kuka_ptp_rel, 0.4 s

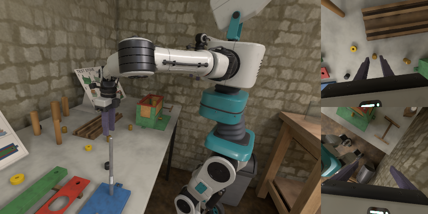R joints 130 66 -106 129 -65 96 19, 320 -265 271, 0 0 -100, 68 -73 0, 122. L joints 95 70 -111 100 -91 74 49, 432 402 59, 0 0 -100, 34 -94 0, 39. Torso joints 376. Base. Camera -89 823 430, 49 -80 -34, -83 -55 10

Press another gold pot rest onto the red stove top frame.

R: PTP_REL {A1 0.03, A2 0.06, A3 0.01, A4 0.05, A5 0.00, A6 0.02, A7 0.00}
L: PTP_REL {A1 -4.61, A2 -1.76, A3 -1.02, A4 -2.20, A5 -1.77, A6 -5.13, A7 0.25}
